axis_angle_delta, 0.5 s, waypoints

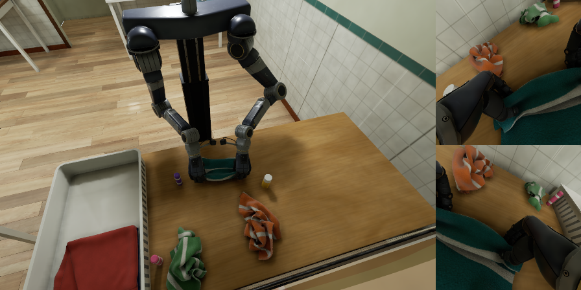R 451 -79 826, 4 17 -98, 98 -22 0, 19, tips 15 23 125, 21 58 126, 4 56 126, -12 59 121, -28 58 110. L 481 85 826, -2 -18 -98, -99 11 0, 23, tips 16 -18 125, 21 -55 126, 4 -56 126, -13 -55 122, -28 -56 109. Base. Camera 922 -120 1733, -58 15 -80, 26 97 -1

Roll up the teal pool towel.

right position: 0.0 -0.1 -0.1; rotation: -0.28 -0.96 -0.08 0.3; gripper: 0.0; thumb: 0.0 0.4 -0.1; index: 0.0 -1.2 -0.2; middle: 0.0 -1.0 -0.1; ring: 0.0 -1.0 0.0; little: 0.0 -0.9 -0.1
left position: 0.0 0.1 -0.2; rotation: 0.43 -0.89 0.15 0.3; gripper: 0.0; thumb: -0.1 -0.7 -0.1; index: -0.1 0.7 -0.2; middle: 0.0 0.8 -0.1; ring: 0.0 0.8 0.0; little: 0.0 0.7 0.0
base: 0.0 0.0 0.0
